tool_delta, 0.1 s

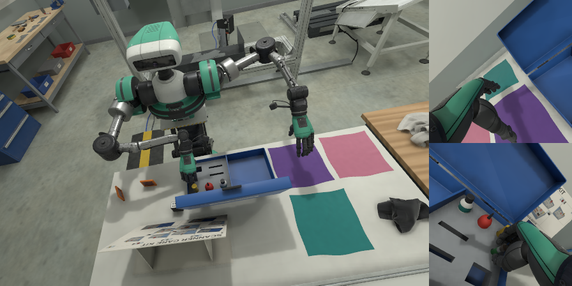R -222 852 468, -4 100 -6, 12 -5 -99, 23, tips 16 28 125, 21 65 126, 4 66 126, -13 66 122, -28 68 109. L 254 734 529, 0 100 0, -13 0 99, 96, tips 15 12 123, 21 -106 124, 4 -106 125, -13 -107 122, -28 -104 102. Base. Camera 1781, -11 78 61, 99 14 0

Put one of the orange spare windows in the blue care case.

R499500494500500500501t500500500i500500500m500500500r500501500l500500500 L500500500500500500500
